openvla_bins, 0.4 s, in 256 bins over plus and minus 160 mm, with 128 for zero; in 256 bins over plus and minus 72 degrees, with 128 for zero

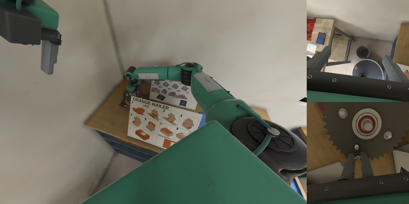R -142 -53 832, 1 65 76, 48 -67 57, 14. L -248 -51 171, -56 68 47, 25 -40 88, 110. Base. Head -30 49. Camera 715, 0 -66 -75

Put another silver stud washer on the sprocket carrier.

129 134 135 128 128 128 22 128 128 129 128 128 128 255 128 128 128 128 128
